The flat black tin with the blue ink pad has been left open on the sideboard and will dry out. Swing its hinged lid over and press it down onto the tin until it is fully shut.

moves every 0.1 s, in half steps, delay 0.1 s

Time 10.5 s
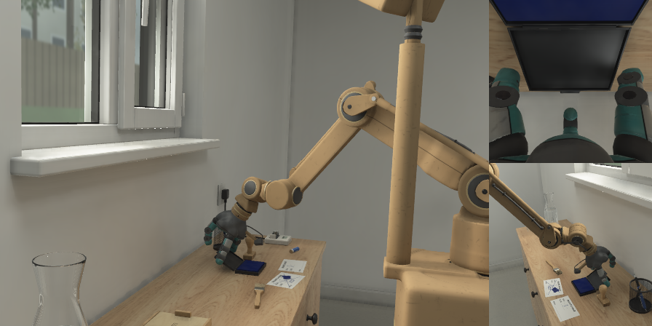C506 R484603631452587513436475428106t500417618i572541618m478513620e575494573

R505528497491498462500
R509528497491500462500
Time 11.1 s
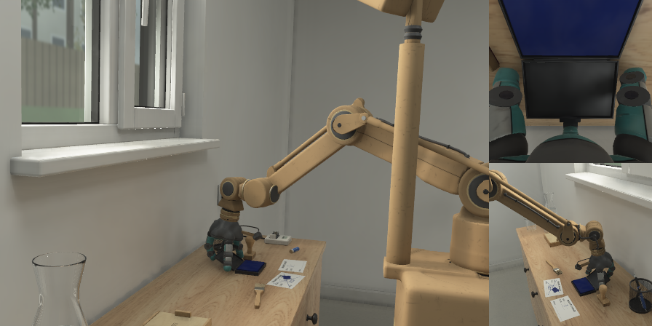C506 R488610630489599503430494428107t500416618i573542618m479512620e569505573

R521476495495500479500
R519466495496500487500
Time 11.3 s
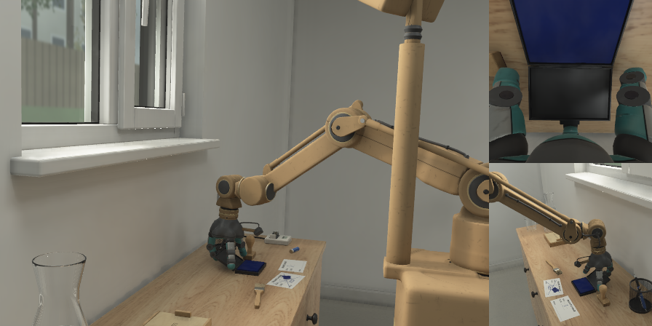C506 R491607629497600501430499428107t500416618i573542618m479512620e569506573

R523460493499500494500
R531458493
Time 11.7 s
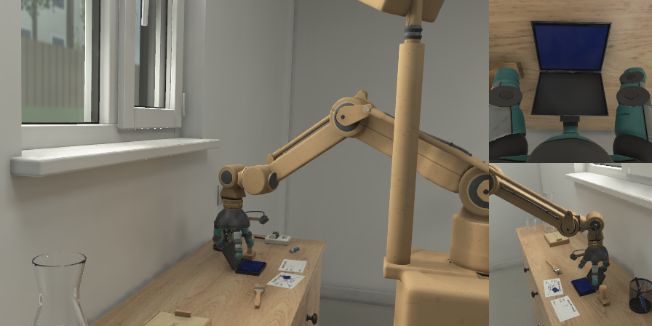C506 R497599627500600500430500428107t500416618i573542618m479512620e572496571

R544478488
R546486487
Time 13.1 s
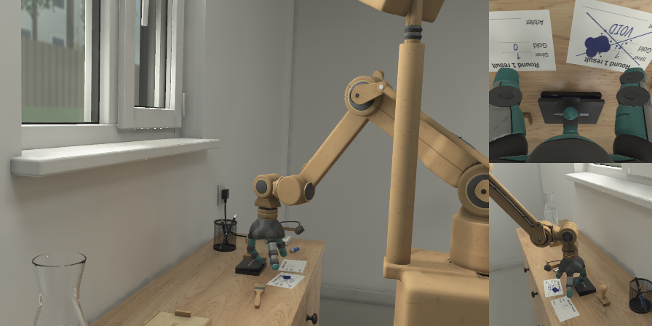C506 R521607621500600500430500428107t500416618i573542618m479512620e580486572

hold
hold
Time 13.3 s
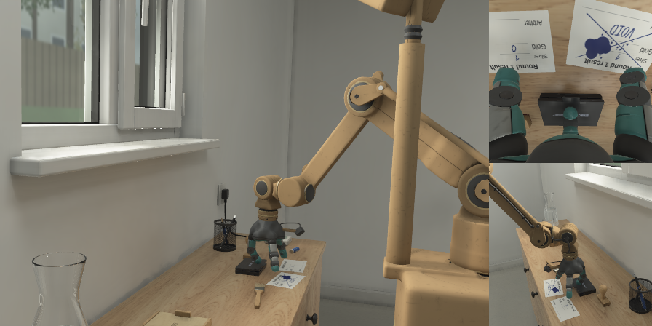C506 R521607621500600500430500428107t500416618i573542618m479512620e580487572

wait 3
R502500500
R502502500
R500504498
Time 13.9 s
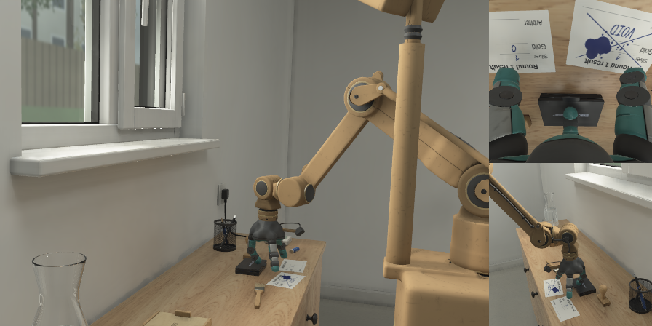C506 R522608621500600500430500428107t500416618i573542618m479512620e580487572

R500504498
R500504500
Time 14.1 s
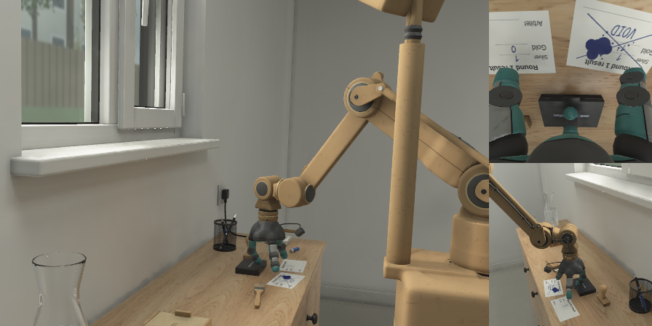C506 R521608621500600500430500428107t500416618i573542618m479512620e580487572

hold
R500500500m499501500
Rm498501501
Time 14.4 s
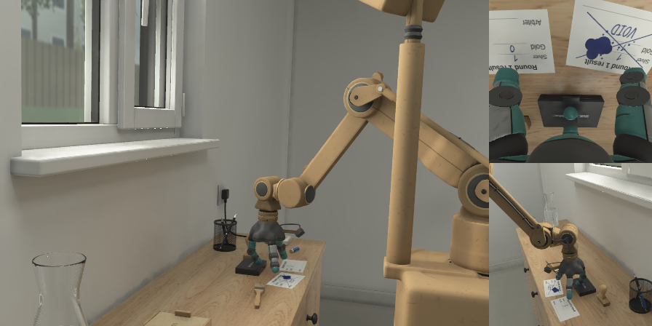C506 R521608621500600500430500428107t500416618i573542618m479512619e580487572

Rm497502501
hold
Rm497502501
hold
R500498500m497502502
R500482500m498501502
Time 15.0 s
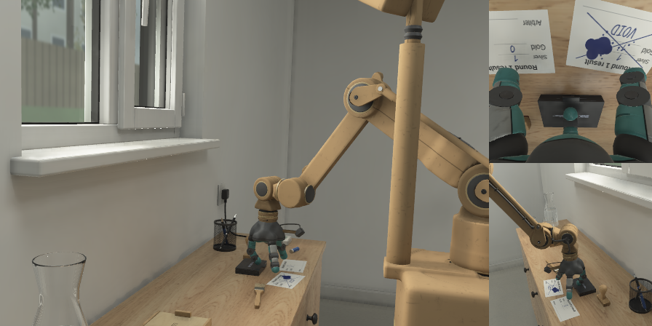C506 R521608621500600500430500428108t500416618i573542618m478513619e580487572

R502462500m499500502
R502466498m502499500
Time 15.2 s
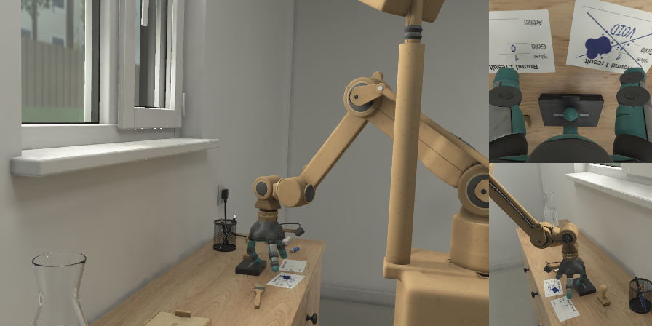C506 R521606621500600500430500428109t500416618i573542618m476514621e581484571

R500484498m502499499
Rm502499498
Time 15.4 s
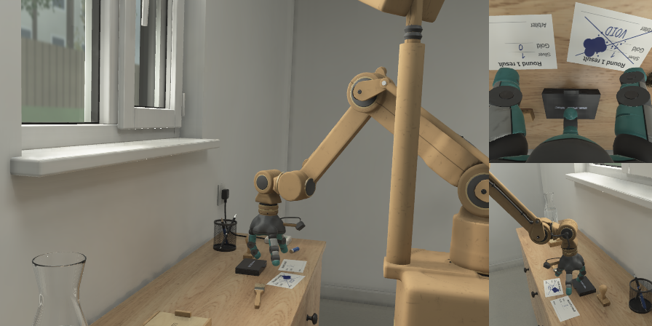C506 R522602621500600500430500428108t500416618i573542618m477513621e582483570

R500500500
R502498500t500504501i496497501m493504501
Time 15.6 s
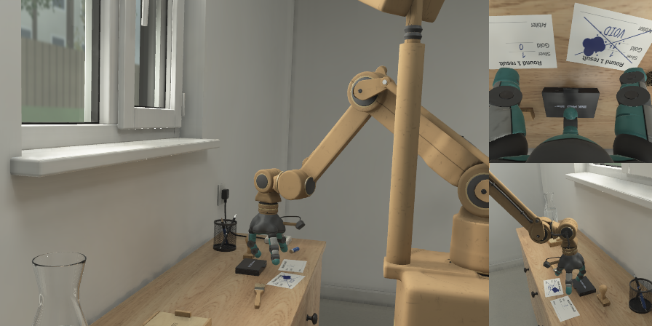C506 R521602621500600500430500428107t500416618i573542618m478512620e582483570

R500474500t500512502i488493502m465520502
R500444500t500508501i493496501m461522501
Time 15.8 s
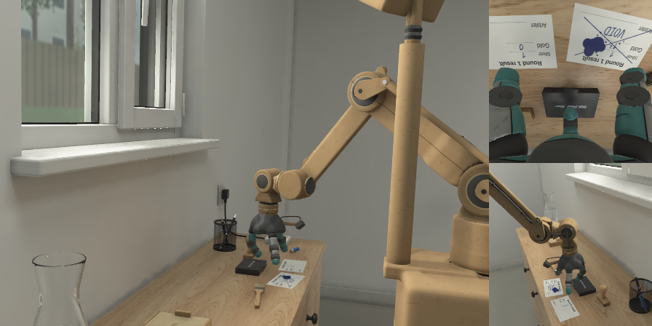C506 R522602621500600500430500428106t500419619i570540619m475514621e582482570

R502418498t500501500i500500499m462522497
R502406500t500494499i506503499m476514496
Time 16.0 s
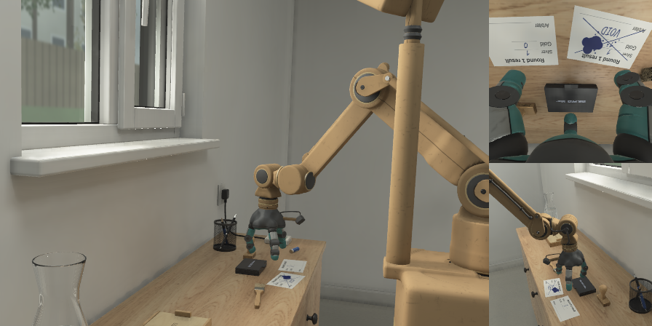C506 R521594621500600500430500428116t500425620i564537620m450529624e585477567

R500414500t500495500m485509497
R500432500
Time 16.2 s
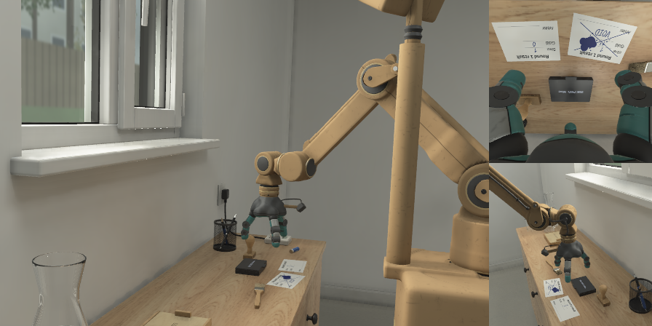C506 R522584621500600500430500428133t500421619i568539619m435537621e589472565

R500460500
hold
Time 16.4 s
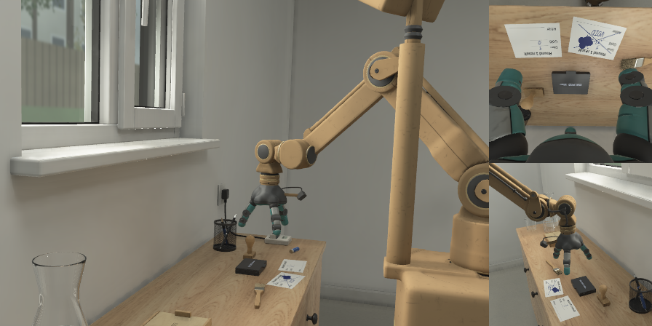C506 R522578621500600500430500428133t500420619i570540619m430540620e590470563

hold
hold
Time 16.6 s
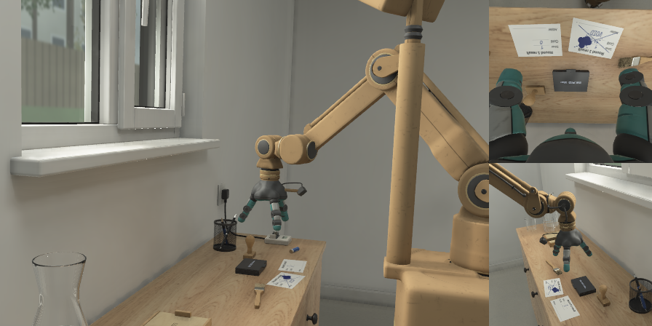C506 R522577621500600500430500428133t500420620i570540619m430540619e590470563

hold
hold
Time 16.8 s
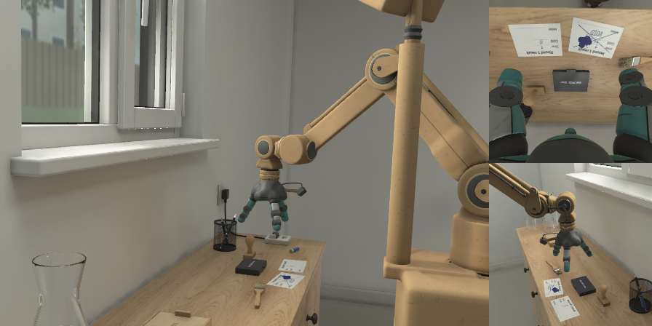C506 R522577621500600500430500428133t500420620i570540619m430540620e590470563

hold
hold
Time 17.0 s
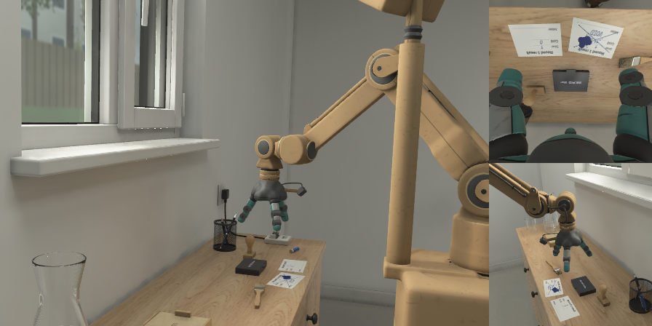C506 R522577621500600500430500428133t500420620i570540619m430540620e590470563

hold
hold
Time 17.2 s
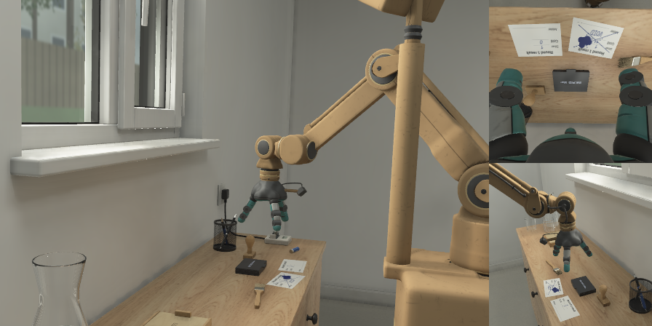C506 R522577621500600500430500428133t500420620i570540619m430540620e590470563

hold
hold
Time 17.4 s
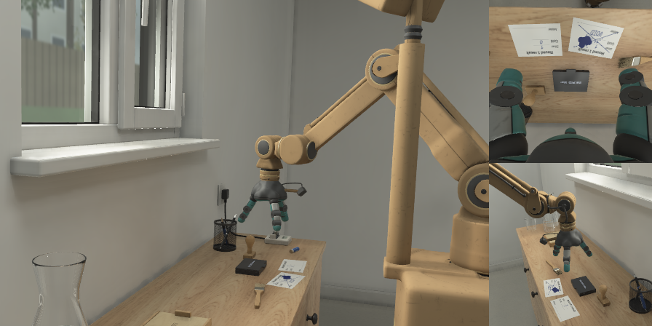C506 R522577621500600500430500428133t500420620i570540619m430540620e590470563

done
